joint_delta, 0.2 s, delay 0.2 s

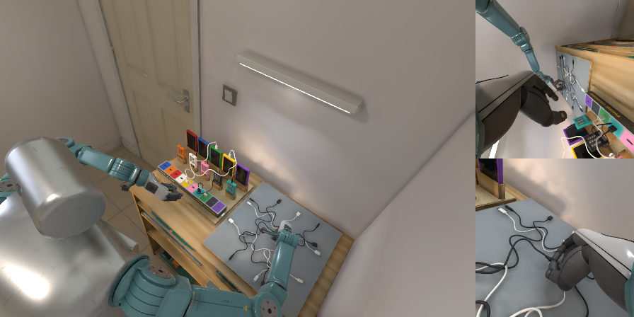R joints 40 57 -41 73 69 -40 17, 564 -433 834, 4 25 -97, 99 -14 0, 0, tips 19 37 106, 19 54 108, 7 44 68. L joints 74 38 -80 130 43 -43 -30, 427 -21 1024, 73 -29 -61, 37 93 0, 16, tips 15 -25 124, 15 -68 125, 6 -44 74. Torso joints 320. Base. Camera -29 -446 1843, 65 26 -71, 46 -88 9

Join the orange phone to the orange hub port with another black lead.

R506514504534487478530500t502523484i505479483m500500496 L500500500500500500500501t499500500i500501500m500500500 B500500500
